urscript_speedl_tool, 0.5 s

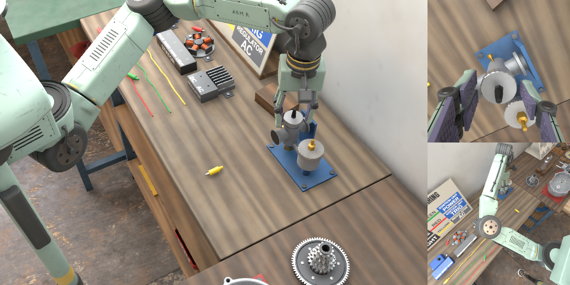R 158 729 686, 0 100 0, 100 0 -3, 51. Base. Camera 1710, -2 77 64, 100 2 0

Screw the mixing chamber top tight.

speedl(in_tool([0.000, 0.000, 0.000, 0.00, 0.00, -0.26]), a=5)
rq_move(146)
set_base([0.000, 0.000, 0.000])
